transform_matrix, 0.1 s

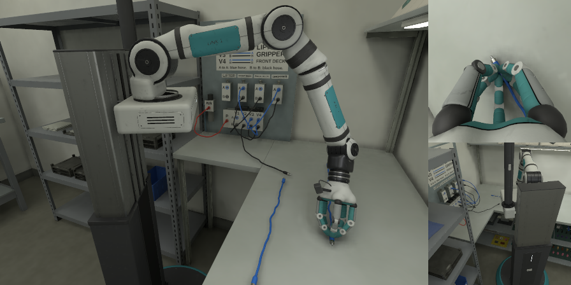R 570 -173 17, -22 -48 -85, 34 78 -53, 9, tips 0 -12 145, 9 -3 145, 9 9 146, -9 9 145, -10 -3 144. Base. Camera 224 -713 530, 1 93 -37, 100 -2 -2
matrix: -0.914 0.342 -0.218 0.570 0.405 0.776 -0.483 -0.173 0.004 -0.530 -0.848 0.017; gripper: 0.009; thumb: 0.000 -0.012 0.145; index: 0.009 -0.003 0.145; middle: 0.009 0.009 0.146; ring: -0.009 0.009 0.145; little: -0.010 -0.003 0.144
base: 0.000 0.000 0.000

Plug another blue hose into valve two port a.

matrix: -0.914 0.342 -0.218 0.570 0.405 0.776 -0.483 -0.173 0.004 -0.530 -0.848 0.021; gripper: 0.000; thumb: 0.000 -0.015 0.147; index: 0.012 -0.003 0.147; middle: 0.009 0.011 0.147; ring: -0.009 0.012 0.147; little: -0.013 -0.004 0.147
